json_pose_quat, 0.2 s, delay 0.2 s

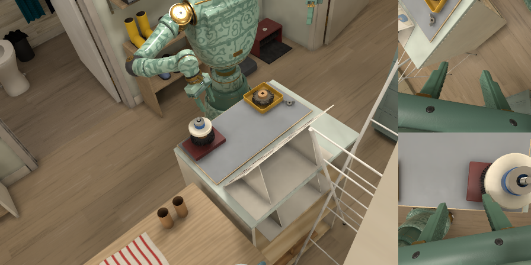R 467 -371 1071, 32 10 -94, 37 -93 3, 55. L 397 237 1144, 33 -38 -87, -56 66 -50, 52. Base. Camera 1413 -801 2113, -61 23 -76, 52 84 -15
{"right": {"position": [0.467, -0.371, 1.071], "rotation": [0.019, -0.968, -0.186, -0.168], "gripper": 0.055}, "left": {"position": [0.397, 0.237, 1.144], "rotation": [0.091, -0.333, 0.907, -0.242], "gripper": 0.052}, "base": [0.000, 0.000, 0.000]}

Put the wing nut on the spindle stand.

{"right": {"position": [0.491, -0.272, 1.045], "rotation": [0.010, -0.965, -0.235, -0.115], "gripper": 0.048}, "left": {"position": [0.396, 0.237, 1.145], "rotation": [0.091, -0.332, 0.907, -0.243]}}
